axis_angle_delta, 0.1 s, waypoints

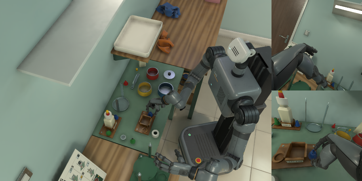R 501 -90 46, 30 28 -91, 57 -82 -6, 21, tips 17 21 123, 26 72 125, 6 44 75, -13 40 67. L 525 332 338, 32 -89 -31, -91 -20 -36, 96, tips 17 13 122, 29 -106 124, 6 -107 125, -18 -107 121. Base. Camera 734 793 1564, -9 -58 -81, -98 19 -3

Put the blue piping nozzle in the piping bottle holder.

right position: 0.2 0.2 -1.3; rotation: 0.09 0.27 0.96 0.2; gripper: 2.0; thumb: 0.0 0.0 0.0; index: 0.0 0.0 0.0; middle: 0.0 0.0 0.0; ring: 0.0 0.0 0.0
left position: 0.0 0.0 0.0
base: 0.0 0.0 0.0
